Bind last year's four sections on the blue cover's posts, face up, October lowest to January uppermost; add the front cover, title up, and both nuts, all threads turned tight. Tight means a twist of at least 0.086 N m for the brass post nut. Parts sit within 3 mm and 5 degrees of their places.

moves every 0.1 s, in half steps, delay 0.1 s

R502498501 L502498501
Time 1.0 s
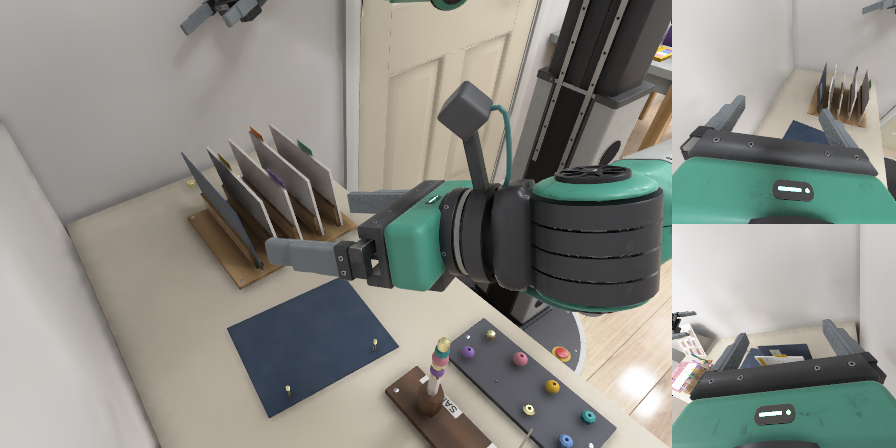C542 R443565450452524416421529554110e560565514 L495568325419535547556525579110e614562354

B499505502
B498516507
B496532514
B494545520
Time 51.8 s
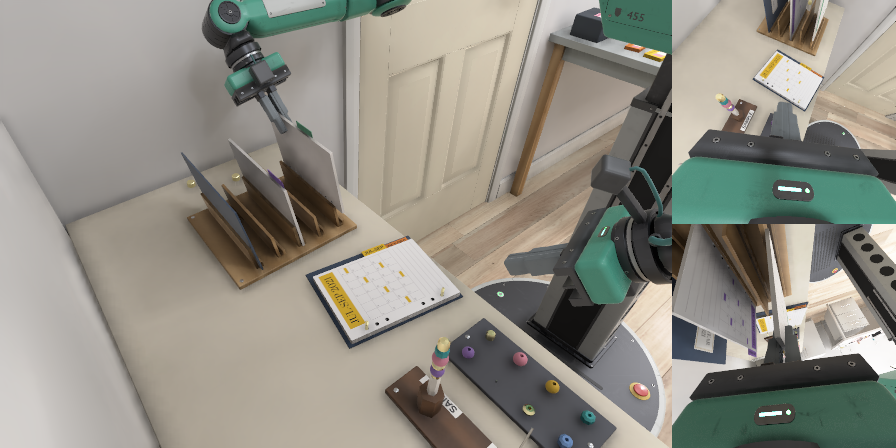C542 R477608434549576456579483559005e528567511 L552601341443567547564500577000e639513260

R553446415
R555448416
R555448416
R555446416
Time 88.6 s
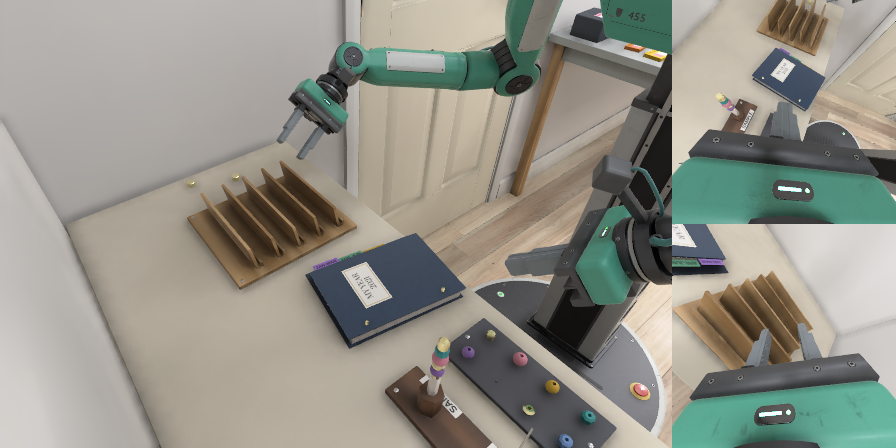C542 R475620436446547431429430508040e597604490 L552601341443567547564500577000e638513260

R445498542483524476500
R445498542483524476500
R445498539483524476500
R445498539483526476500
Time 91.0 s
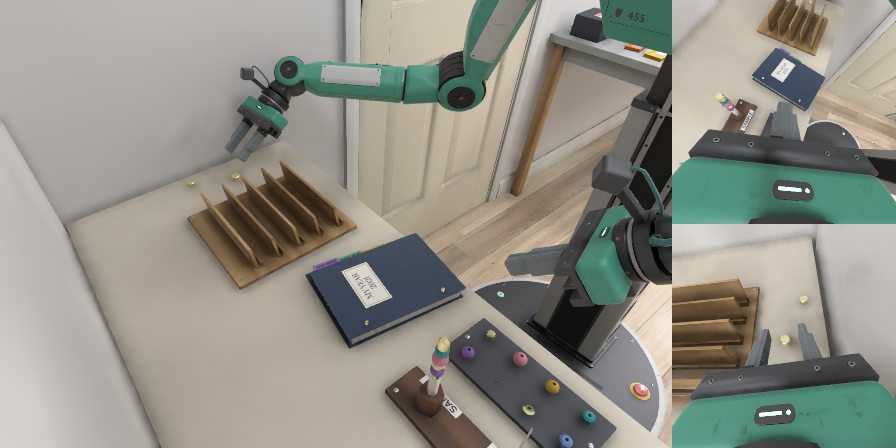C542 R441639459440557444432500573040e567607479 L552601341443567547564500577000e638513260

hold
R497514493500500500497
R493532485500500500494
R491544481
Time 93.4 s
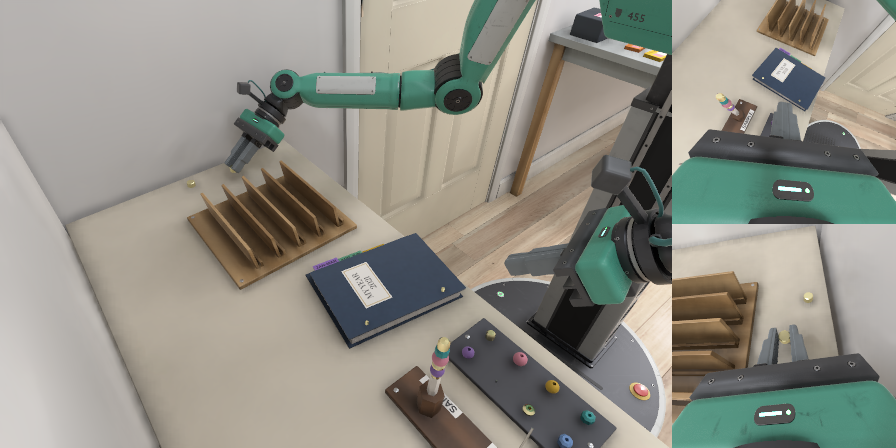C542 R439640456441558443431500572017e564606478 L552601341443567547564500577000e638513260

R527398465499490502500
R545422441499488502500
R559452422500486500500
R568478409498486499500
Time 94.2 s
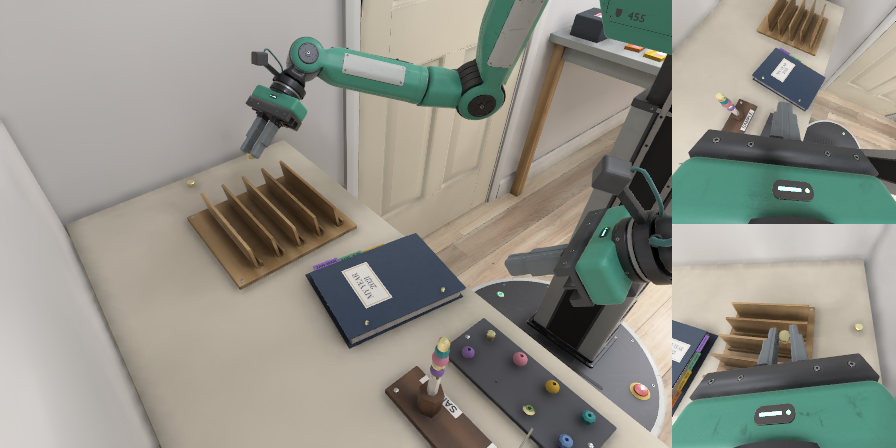C542 R460621428450558435420500561017e579610472 L552601341443567547564500577000e638513260

R572498407500486500500e541506473
R571500408500488500500e539506469
R572500407498488499500
R572500407498488499500
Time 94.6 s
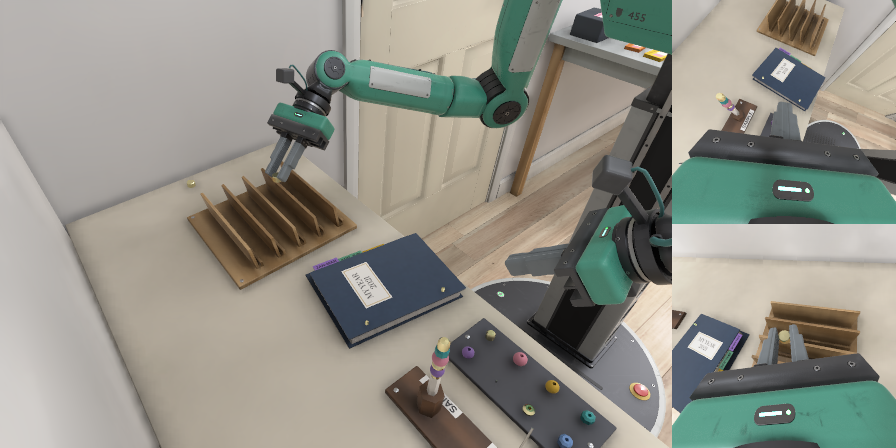C542 R473621411455558432416499554017e586611467 L552601341443567547564500577000e638513260

R571498408500488500500
R571498408500488500500
R571500408500488500500
R571500408500488500500
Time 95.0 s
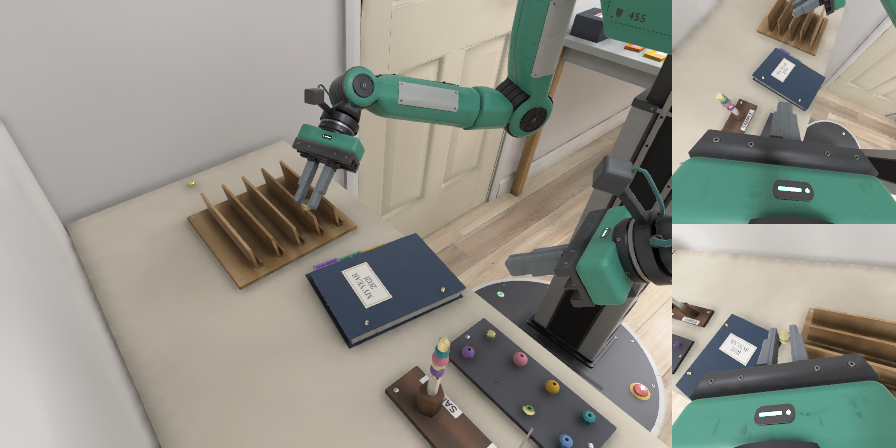C542 R487621391461558428412500547017e595612459 L552601341443567547564500577000e638513260

R571500411500488500500
R570502413498488499500e529496467
R565508416498488499500
R558520426500488500500
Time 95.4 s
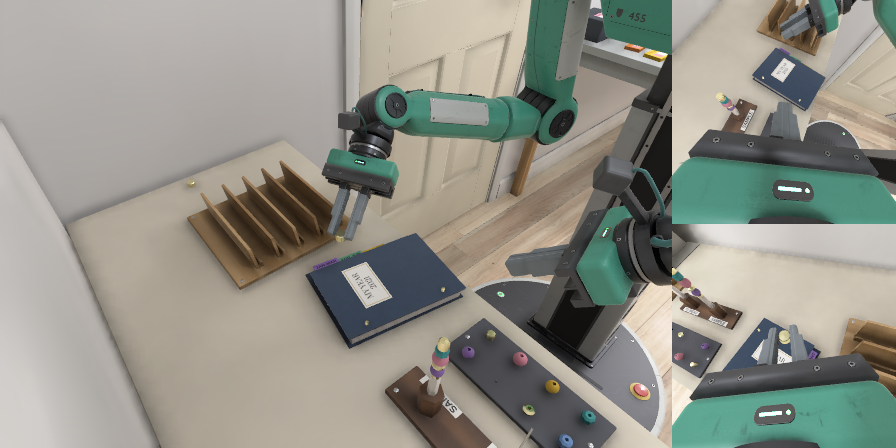C542 R502621372467558425408500540017e603611450 L552601341443567547564500577000e638513260

R549534439500488500500e508498499
R532554462e491502530
R515566486500494500500
R506562499
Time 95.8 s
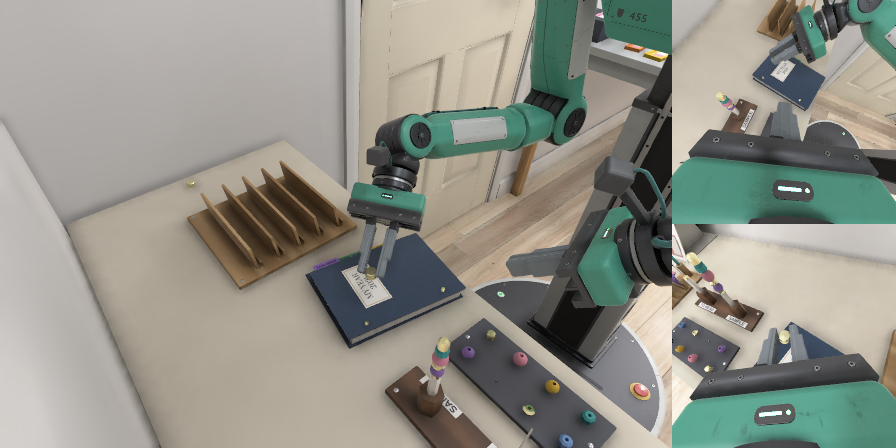C542 R512628359473558423406500533017e605611450 L553601341443567548564500577000e638513260

R503548502498496499500
R500526503
R499508504
hold
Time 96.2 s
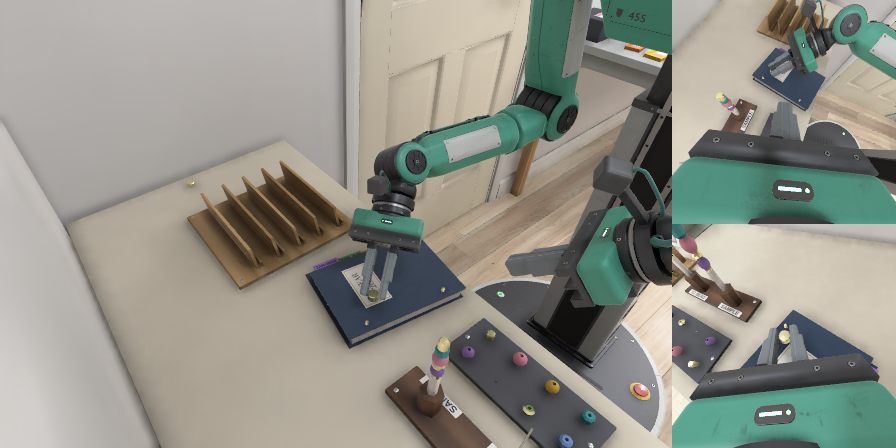C542 R512638358476557422405500530017e604611453 L552601341443567547564500577000e638513260

hold
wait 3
R499500502
hold
hold
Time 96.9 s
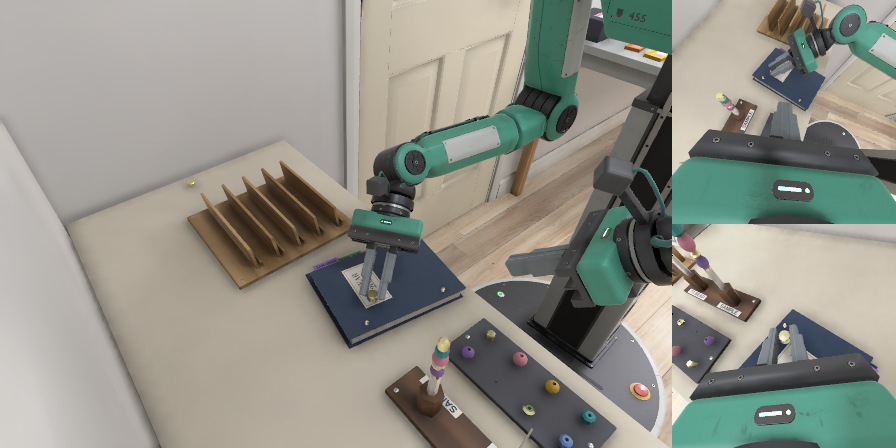C542 R512639358476558422405500530017e604611453 L552601341443567547564500577000e638513260

hold
R499502492
R495506479
R491506471
R491508471
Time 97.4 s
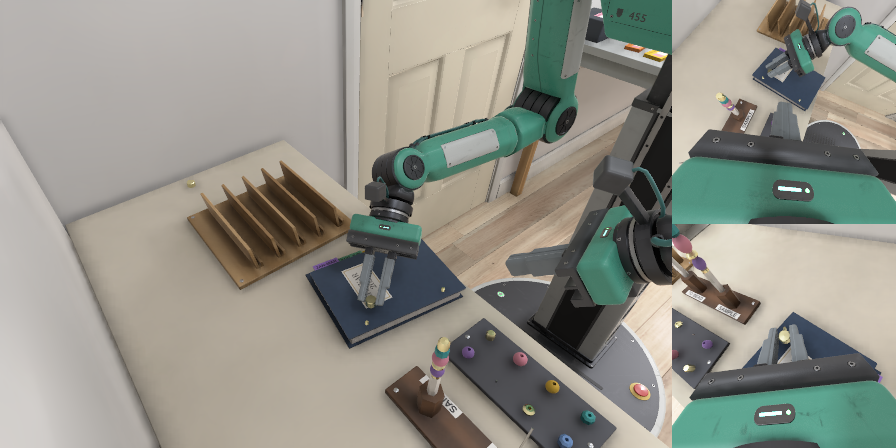C542 R512640355476558422405500530017e603611451 L553601341443567547564500577000e638513260

R493508475
R496510482
R497508490
R498508499
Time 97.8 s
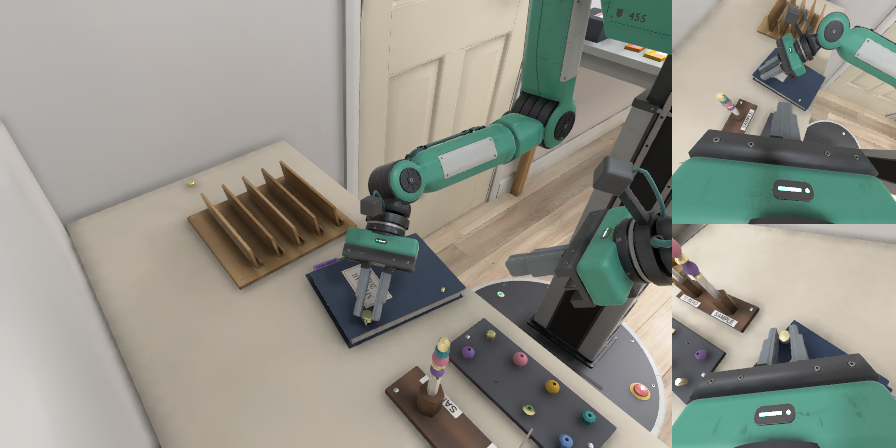C542 R510642350476558422405500530017e600611447 L552601341443567547564500577000e638513260

R500508503
R500508503
hold
hold
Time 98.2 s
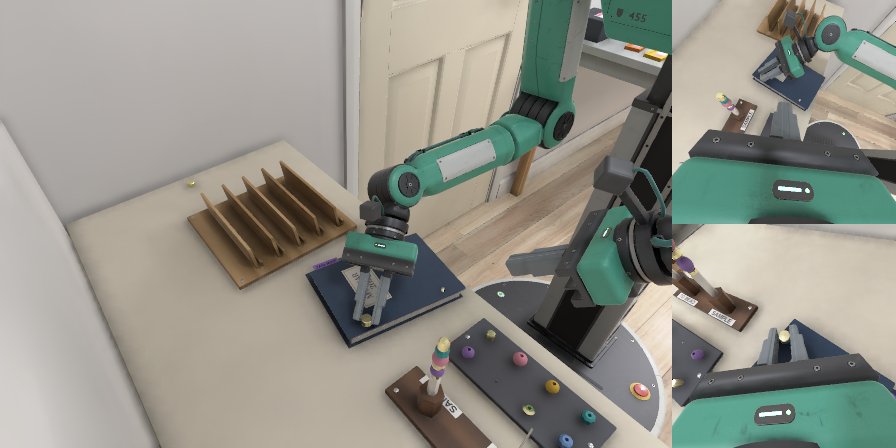C542 R510643350476557422405500530017e600611447 L553601341443567547564500577000e639513260

R500502503500500500515
hold
hold
hold
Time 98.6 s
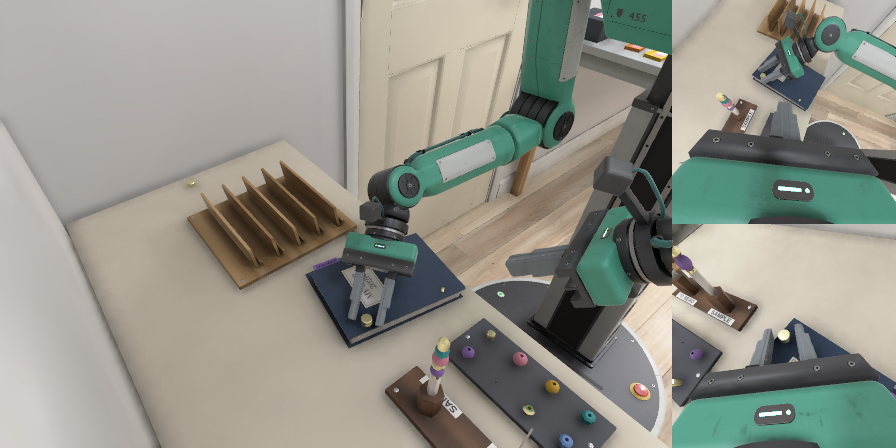C542 R510644350476557422405500530032e600611447 L552601341443567548564500577000e638513260

R502494501
R504476508
R506456516e506500509
R497440525500504500500e507500507
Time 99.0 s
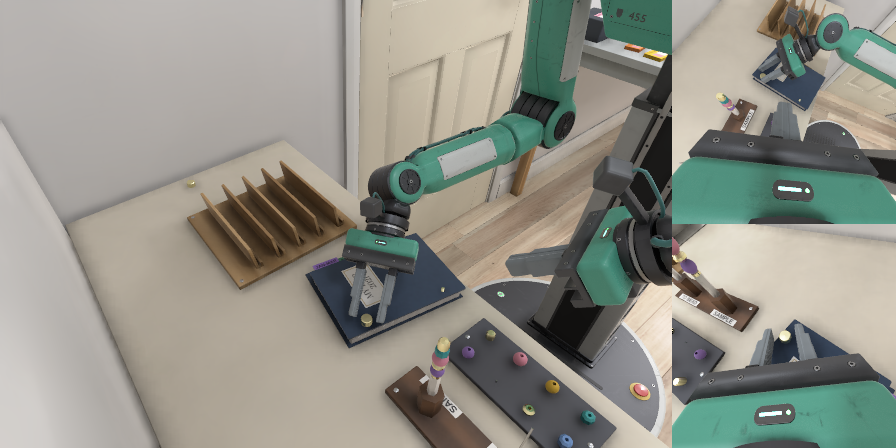C542 R510640352475557422405500530032e601611448 L552601341443567548564500577000e638513260

R484438533500510500500e504500501
R457456553500516500500e496500502
R433478573500522500500e485502511
R418492584499524502500
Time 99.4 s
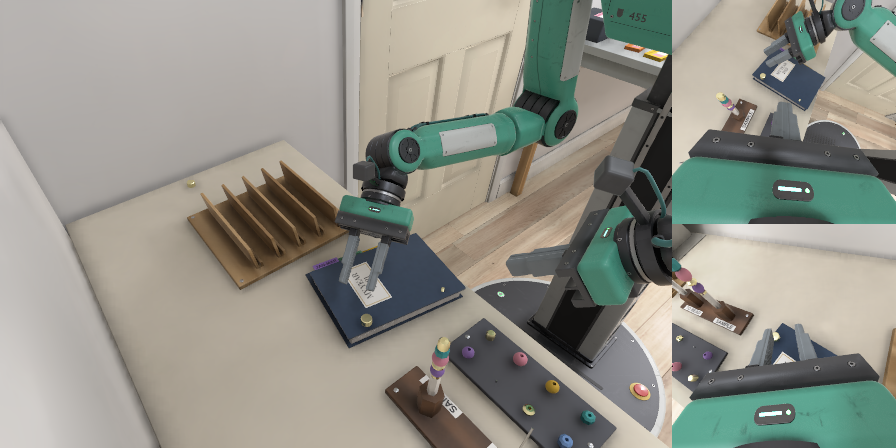C542 R504631360469558424408500538032e601611449 L553601341443567548564500577000e638513260

R415496587499524502503
R417498588500524500500
R420498588500524500500
R420498588502524501500e465502514
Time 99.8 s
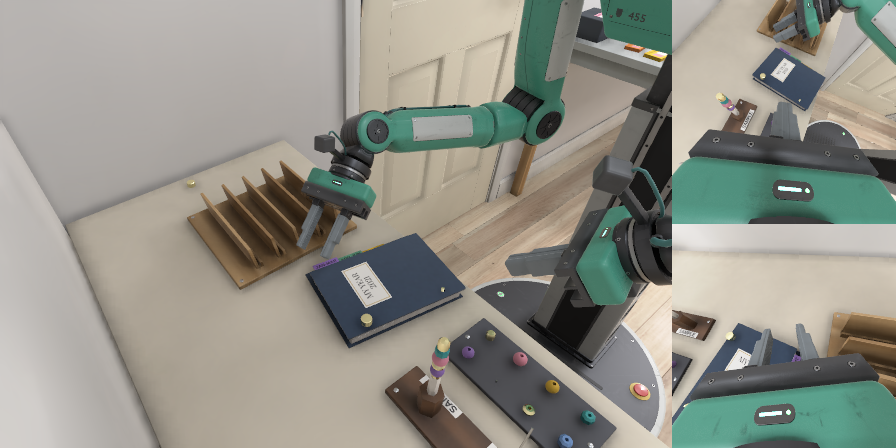C542 R487630378456557431415501553035e597612452 L552601341443567547564500577000e638513260

R420498588502524501500e462502515
R417498588500524500500e460502511
R420498588499524502500e461502506
R419498589499526502500e458500507
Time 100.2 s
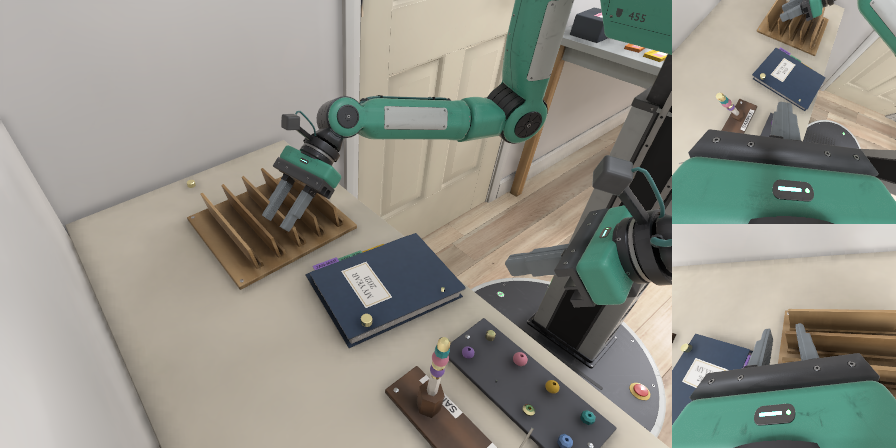C542 R468631398444557440427500568035e587612456 L552601341443567547564500577000e639513260

R421498586500526500503
R420496588502524501500
R421498589502524501500
R421498589500524500500e447494506
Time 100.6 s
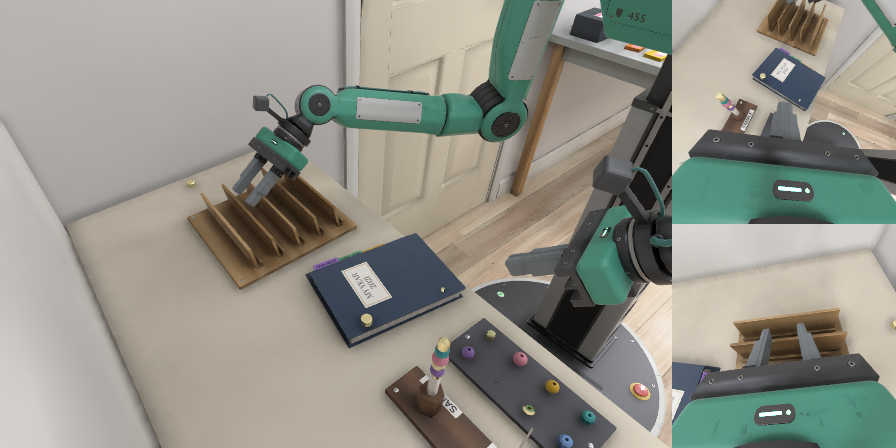C542 R453631414436557449438500579038e580612456 L552601341443567547564500577000e639513260

R423498587500524500500e445492508
R421496589502524501500e441492507
R423496587500524500500e442490502
R425498587500524500500e440488501
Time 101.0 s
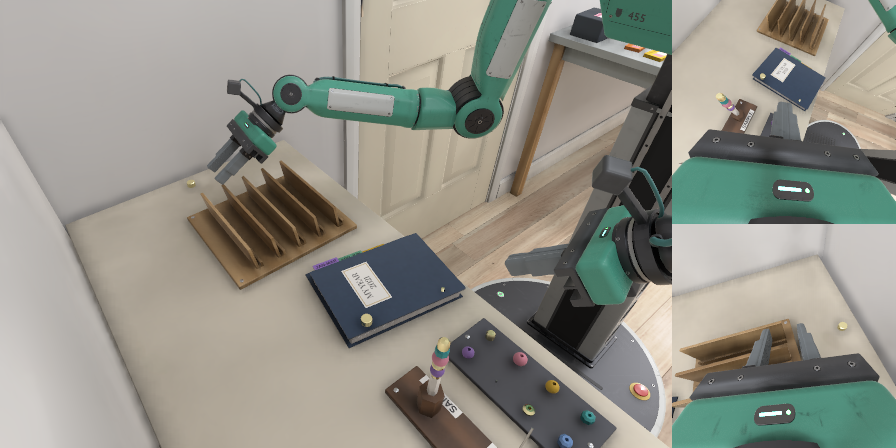C542 R436631432428557461453500588038e569611458 L552601341443567547564500577000e639513260

R427502585500524500503e440484501
R434512578502524501500e444484499
R444522568502522501500
R467534543500516500500
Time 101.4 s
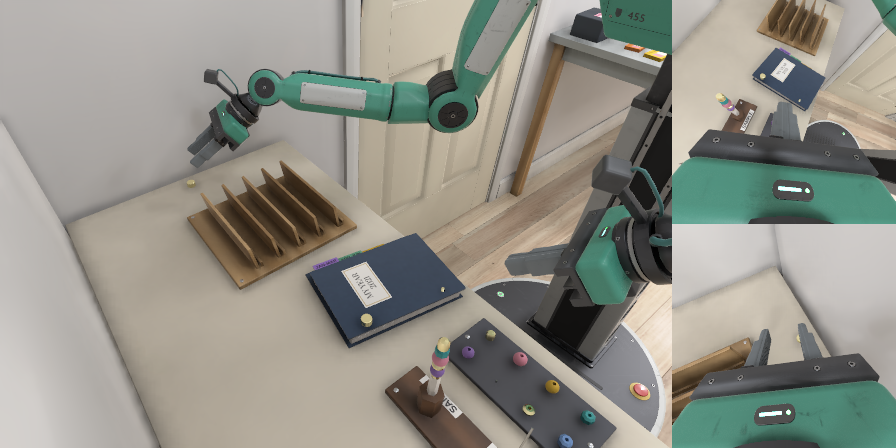C542 R421633449423558474468500595041e557608459 L552601341443567547564500577000e639513260

R489536515500510500500
R502524501
hold
hold
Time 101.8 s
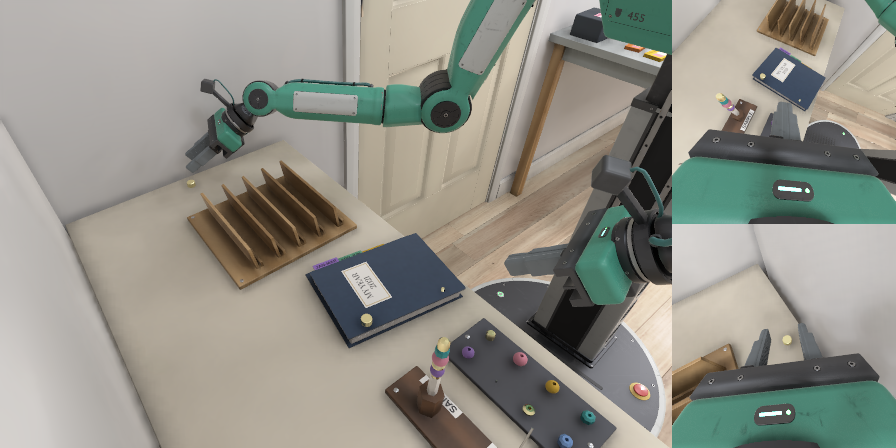C542 R418639452421557478474500596041e554607457 L552601341443567547564500577000e639513260

hold
hold
R503498500
R504498498
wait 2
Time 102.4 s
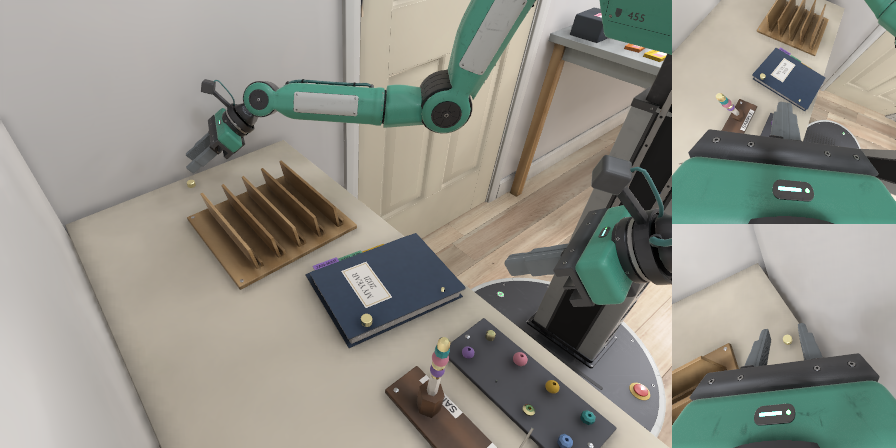C542 R418639452421557478474500596041e554607457 L552601341443567547564500577000e639513260

hold
R494514498500500500496
R485532497500500500493
R484542496
R487544498
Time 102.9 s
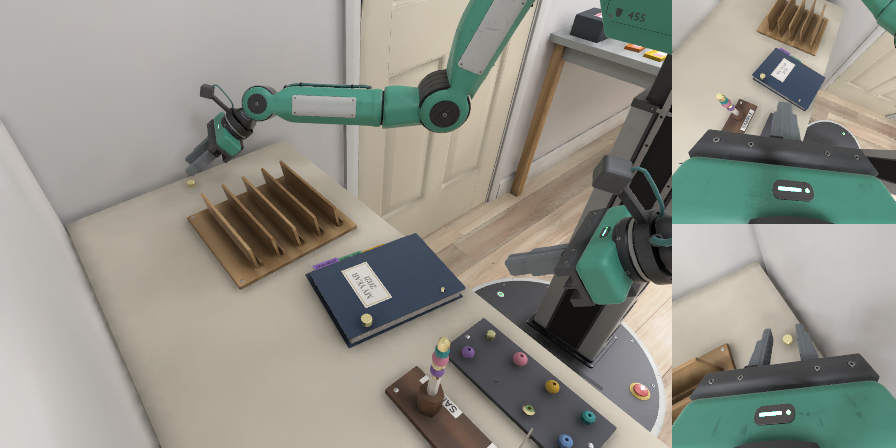C542 R416644451421558478474500596034e551606457 L552601341443567547564500577000e639513260

R494536498
R498526499
R503514500
hold
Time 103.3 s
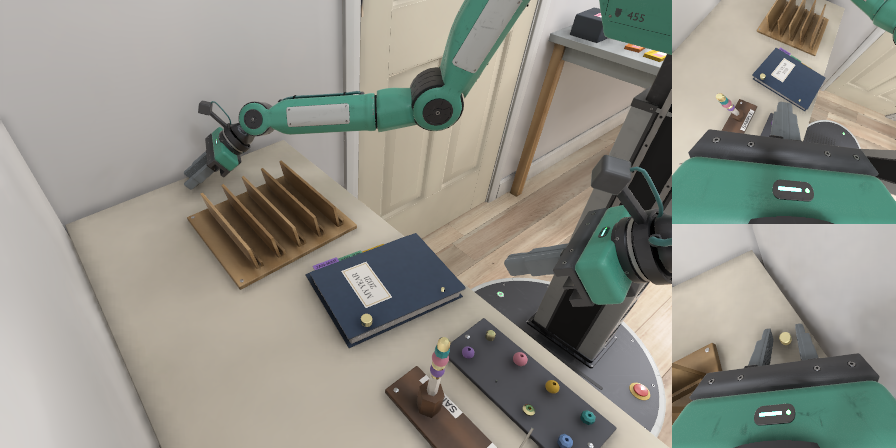C542 R414651451421558478474500596034e549605457 L552601341443567547564500577000e639513260

hold
R502498501500500500480
hold
hold
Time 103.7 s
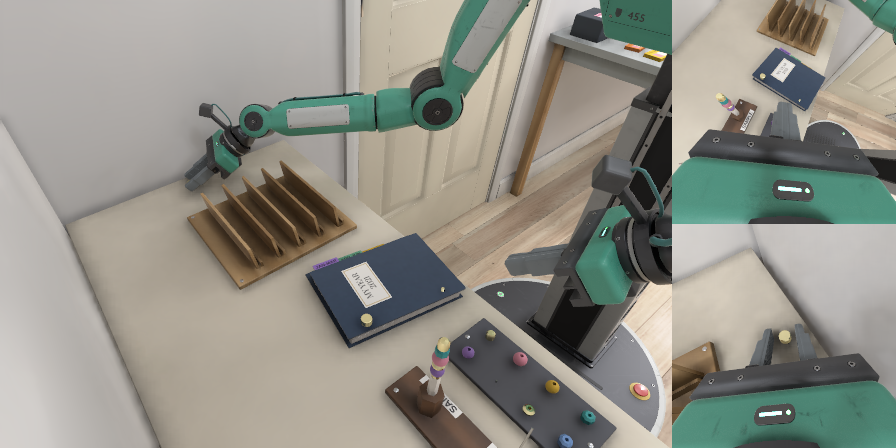C542 R414652451421558478474500596022e549605457 L552601341443567547564500577000e639513260

hold
hold
R503498500500500500495
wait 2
R503478500500498500500e500500507
R502456497500494500500e502500514
R506426495500490500500
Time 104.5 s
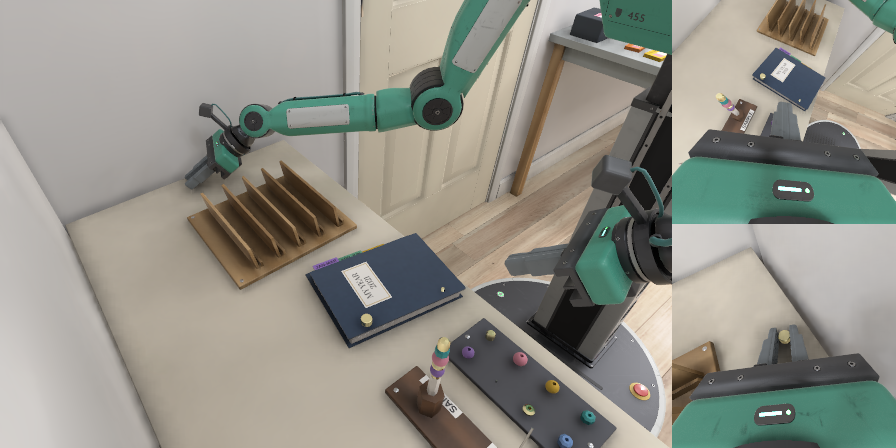C542 R414649451421558478473500596017e550605459 L552601341443567547564500577000e639513260

R515412489499484502500
R541418473500478500500
R569442456500472500500
R588466443500470500500e562516527
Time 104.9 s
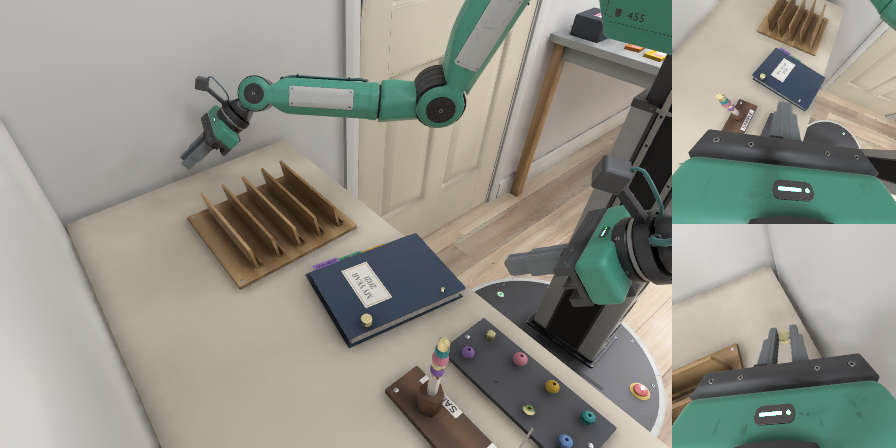C542 R418635448424558470463500593017e553606462 L552601341443567547564500577000e639513260

R596484438499472502500e569516527
R598496440499472502500
R599500441500472500500
R598500440500472500500
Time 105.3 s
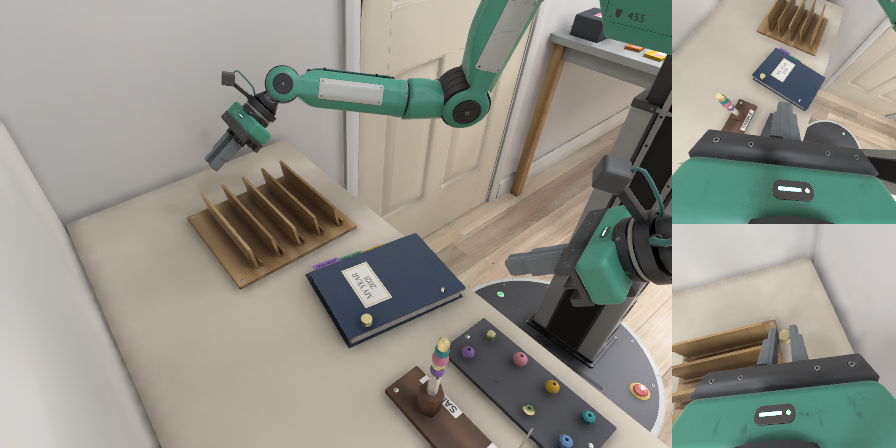C542 R437631436431557456446500584017e567609467 L552601341443567547564500577000e639513260

R599500438498472499500
R600500439498472499500e560502519
R601500442500472500500e559498520
R599500441500472500500e556498518
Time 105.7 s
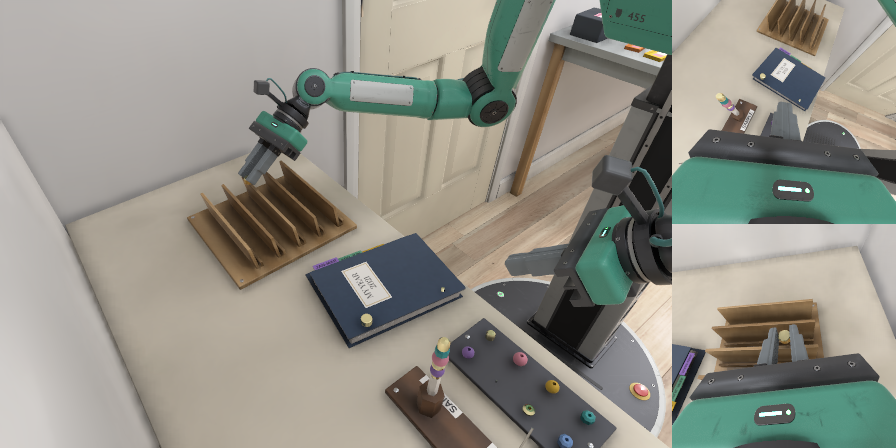C542 R460631423443558442429500570017e584610471 L552601341443567547564500577000e638513260

R599500441498474499500e553496516
R599500441498474499500
R598500442500472500500
R601500442500472500500
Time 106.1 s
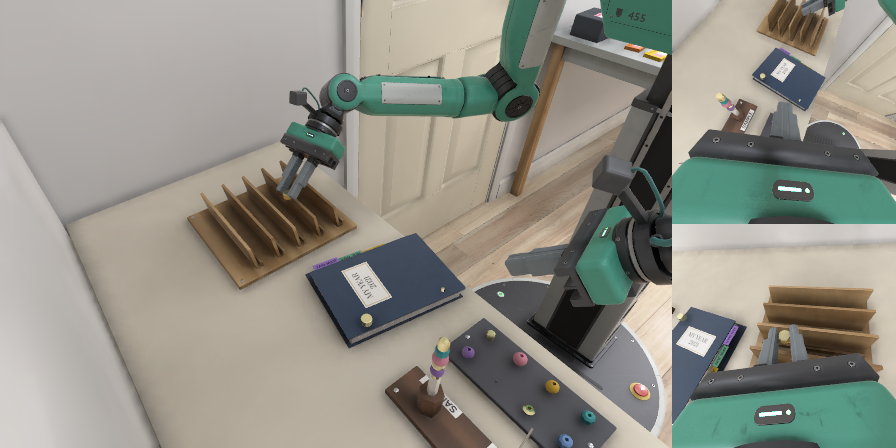C542 R477631412453558433418500558017e592610473 L552601341443567547564500577000e638513260

R602500443498472499500
R600500444498472499500
R598498445498472499500
R600500444500472500500
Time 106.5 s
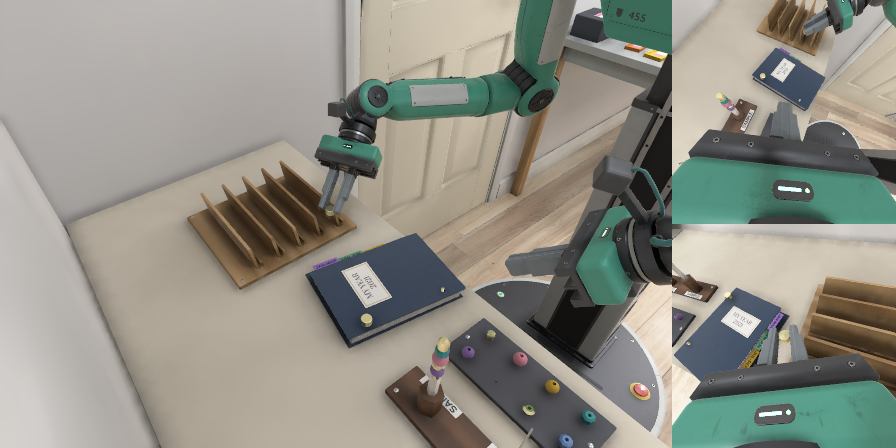C542 R498631400467558425409500540017e602608475 L552601341443567547564500577000e638513260

R601500445500474500500
R600498446500474500500
R599500448498474499500
R596500448498472499500
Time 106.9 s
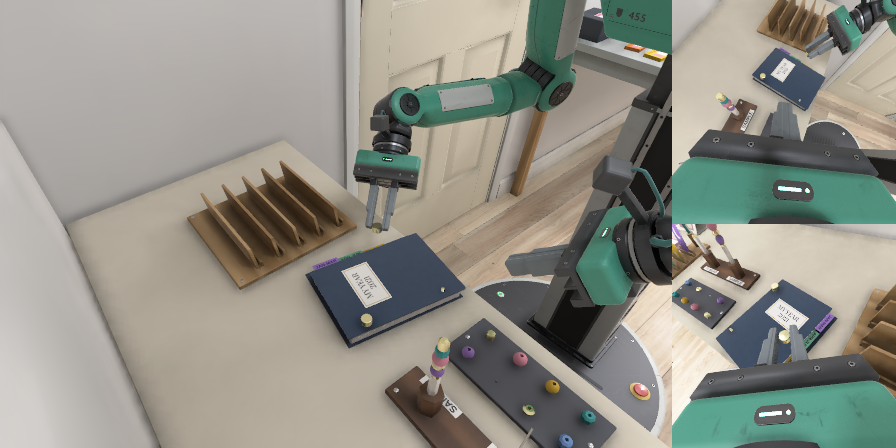C542 R519631388481558421403500523017e611606476 L552601341443567547564500577000e638513260

R592504451500474500500
R582512455500476500500
R570522464498478499500
R544532480498484499500
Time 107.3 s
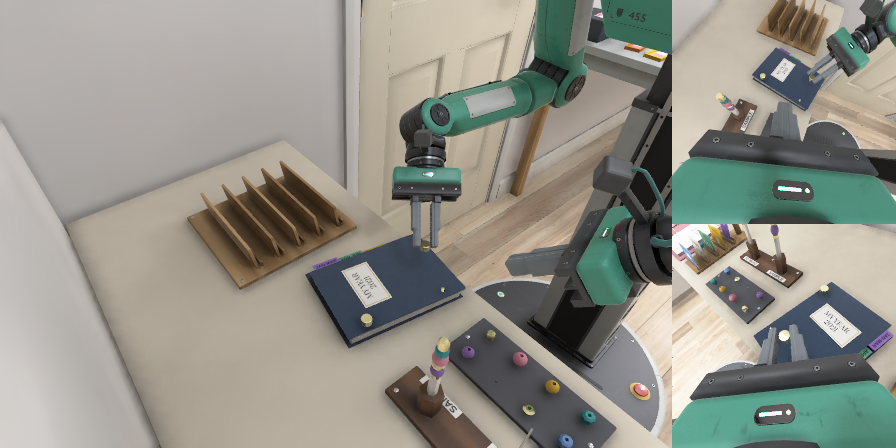C542 R539633376498558418400500502017e616605477 L552601341443567547564500577000e638513260

R516536494500490500500e486502509
R502524501
hold
hold
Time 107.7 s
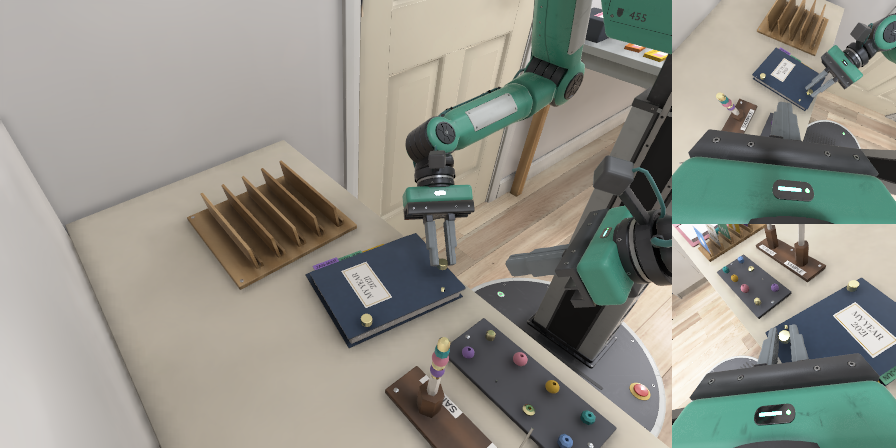C542 R543638374503557418400500496017e614605478 L552601341443567547564500577000e638513260

hold
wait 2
R500500503
hold
hold
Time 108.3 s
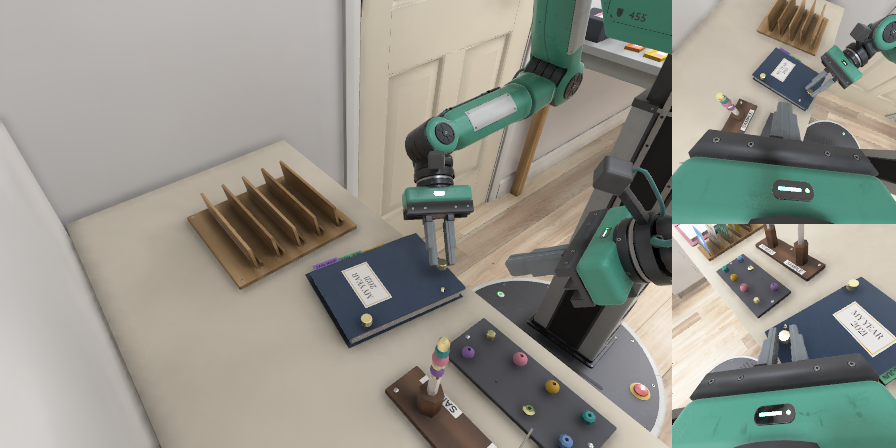C542 R543639375503558418400500496017e614605478 L552601341443567547564500577000e638513260

R500498503
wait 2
R500502490
R501506478
R501510471
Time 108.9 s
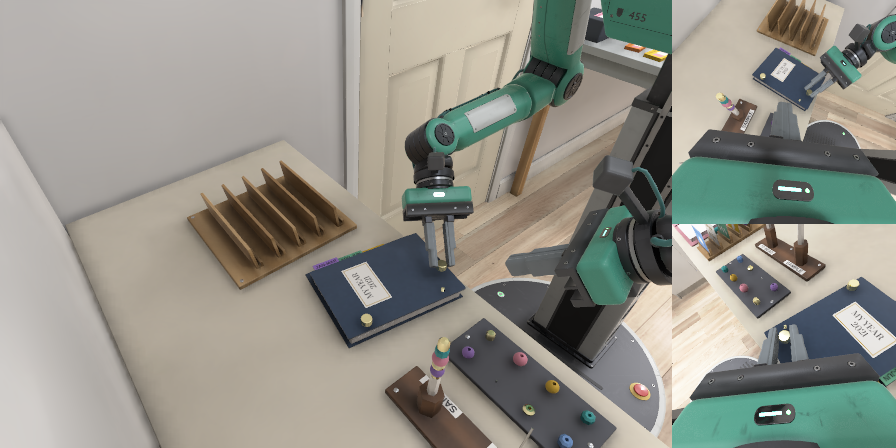C542 R543639373503557418400500496017e614605478 L552601341443567547564500577000e638513260

R501510471
R500508476
R501508481
R501508491
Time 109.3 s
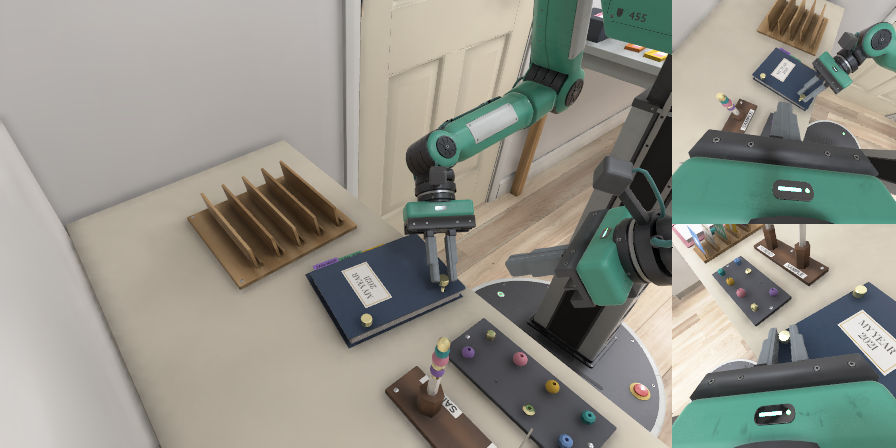C542 R543641368503558418400500496017e613606473 L552601341443567547564500577000e638513260

R501510498
R500510503
R500508503
R499504502
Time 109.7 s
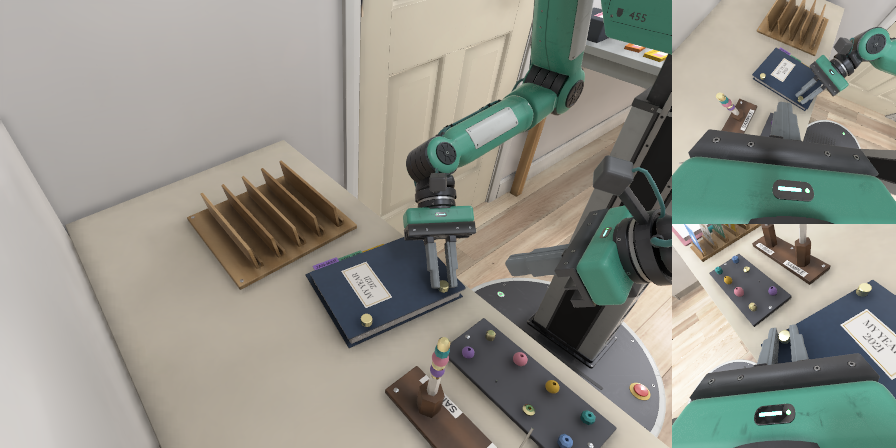C542 R543643367503557418400500496017e613607472 L552601341443567547564500577000e638513260

hold
hold
R499502502500500500515 L499490504497494493500
R500500503 L499486509495488487510
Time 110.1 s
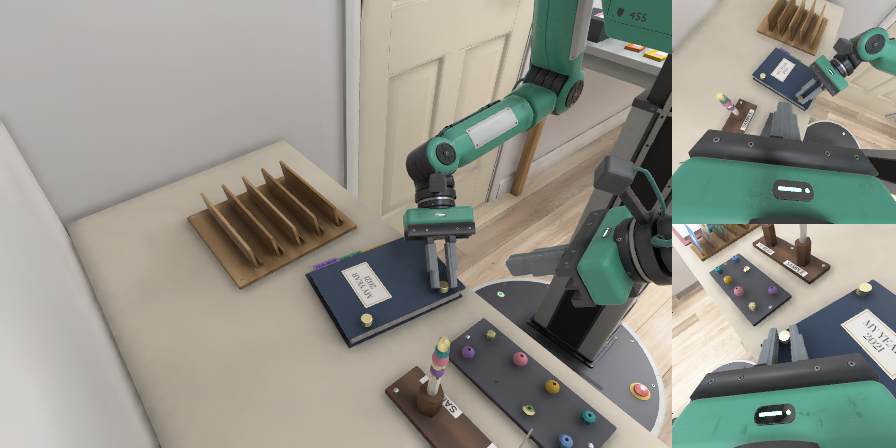C542 R543643367503557418400500496017e612607472 L553601341443567547564500577000e638513260

R499482509 L492506524490480476508
R499460514 L488538541489474467500
R499444519500502500500 L484564553488470462506
R495442524500506500487 L484574557486468461512e384540562
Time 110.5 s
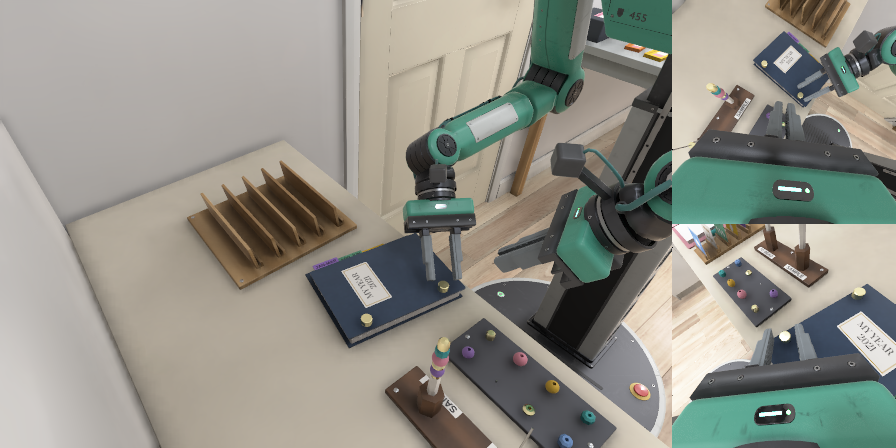C542 R543639368503557418400500496032e613606473 L551605346451580534550494586006e628511264

R479464546500512500500e512492521 L485578558485468460500
R461492571498520499487 L487580559485468460506
R450512587498524499500 L487582559485466460500
R450518587497522500492 L485576558486466461505
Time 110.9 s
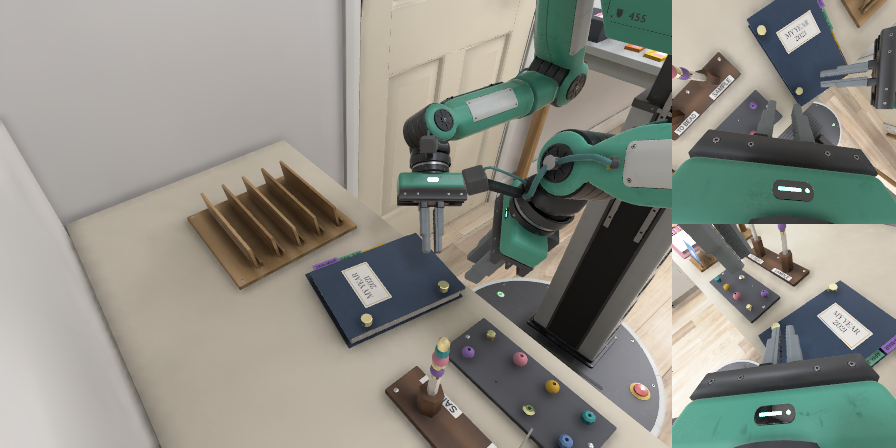C542 R535634382493557418400501509008e617604479 L547624359474596513523493597024e598521284

R459530574499518502500 L490572555487470463500
R469538557500516500500 L492566549487474466500
R485540531500510500500 L497552532490478473500
R497538510 L500538517494484481500
